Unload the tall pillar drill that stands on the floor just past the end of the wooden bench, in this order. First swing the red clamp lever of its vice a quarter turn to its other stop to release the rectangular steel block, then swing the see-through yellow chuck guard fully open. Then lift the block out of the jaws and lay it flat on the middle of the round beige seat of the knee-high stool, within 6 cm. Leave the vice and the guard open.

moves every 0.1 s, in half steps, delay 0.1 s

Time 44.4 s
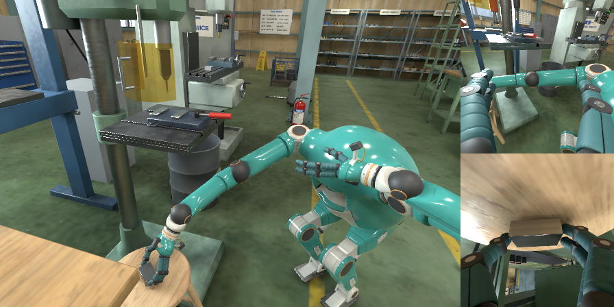C526 R435693402453581465559500419076t500452645i512544646m488545647e515633473 L567586415435510575575494566126t500575645i512426647m488426647e665601331

R502500500t500498500i500509500m500504500
R507480505t500489500i500519499m500513500
R515454506i500518499m500512500
R531432496i500507500
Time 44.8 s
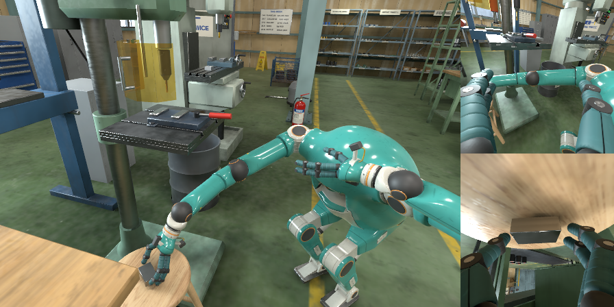C526 R436690402453581466559500419092t500446645i512558647m488553647e513633476 L567586415435510575575494566126t500575645i512426647m488426647e665601331

R545424482t500497500i500498500
R554424471i500495500
R557426467
R550438471
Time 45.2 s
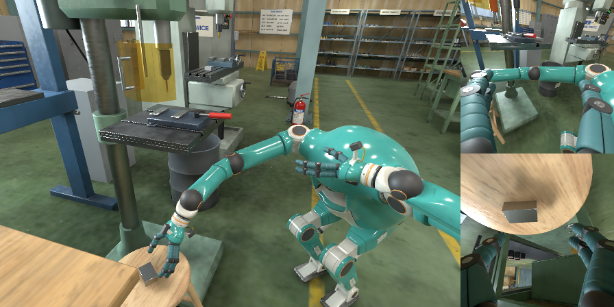C526 R446673398453581465559500419100t500441645i512559646m488558647e509629484 L567586415435510575575494566126t500575645i512426647m488426647e665601331

R539450477
R522474487
hold
hold
